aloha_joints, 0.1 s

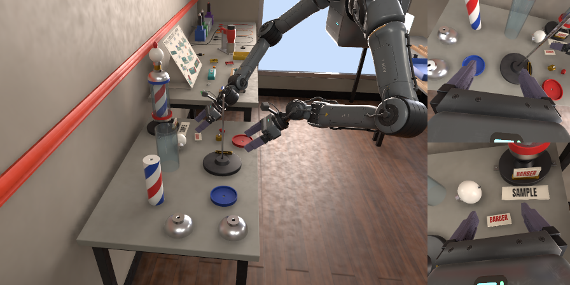R joints 51 16 -105 59 1 -35 -83, 615 -74 73, 71 13 -70, 18 -98 0, 94. L joints -15 53 -50 124 40 -43 -146, 374 250 200, 77 0 -64, 0 -100 0, 94. Torso joints 570. Base. Camera 402 1251 822, 9 -84 -54, -99 -11 0
[-0.257, 0.919, -0.867, 2.157, 0.697, -0.749, -2.553, 1.00, 0.891, 0.284, -1.836, 1.027, 0.014, -0.606, -1.448, 1.00, 0.570, 0.000, 0.000, 0.000]

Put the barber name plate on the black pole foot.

[-0.257, 0.918, -0.867, 2.156, 0.697, -0.749, -2.554, 1.00, 0.887, 0.280, -1.838, 1.017, 0.017, -0.601, -1.448, 1.00, 0.570, 0.000, 0.000, 0.000]
